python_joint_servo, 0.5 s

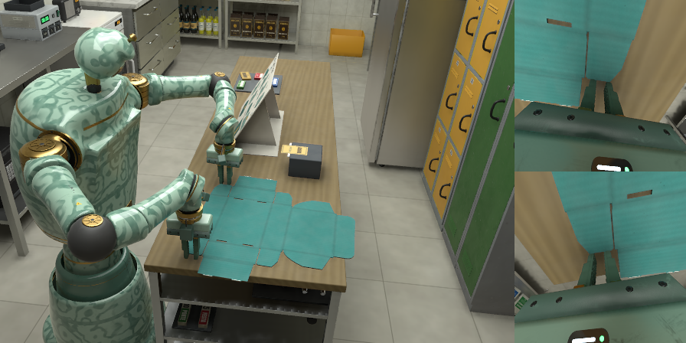R joints 98 47 -96 121 115 -104 12, 432 -185 12, 1 -3 -100, 100 9 1, 16. L joints 94 48 -91 124 115 -107 17, 422 189 12, 2 3 -100, -100 5 -2, 16. Torso joints 250. Base. Camera 776 -1086 858, -16 84 -52, 98 21 4
right.servo_j([1.715, 0.812, -1.669, 2.114, 2.009, -1.809, 0.215])
right.gripper.move(0.016)
left.servo_j([1.645, 0.840, -1.591, 2.159, 2.009, -1.873, 0.297])
left.gripper.move(0.016)
torso.move(0.250)
base.move(0.000, 0.000, 0.000)

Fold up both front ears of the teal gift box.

right.servo_j([1.686, 0.908, -1.628, 2.269, 1.799, -1.697, 0.401])
left.servo_j([1.618, 0.916, -1.556, 2.305, 1.809, -1.776, 0.489])
